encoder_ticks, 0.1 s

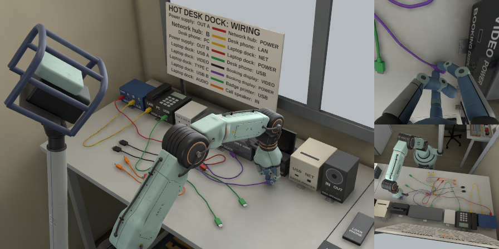R joints 9 26 70 2 68 28, 589 -91 25, 2 -1 -100, 80 -61 2, 19, tips 0 29 102, 11 4 148, -12 4 148. Torso joints 41. Base. Camera -501 -759 1179, 59 56 -58, 65 -76 -7
2153,2349,2849,2070,2824,2363,19,0,29,102,11,4,148,-12,4,148,41,0,0,2048

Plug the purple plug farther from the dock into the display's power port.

2160,2307,2908,2071,2807,2423,16,0,28,102,-10,1,137,9,1,137,41,0,0,2048
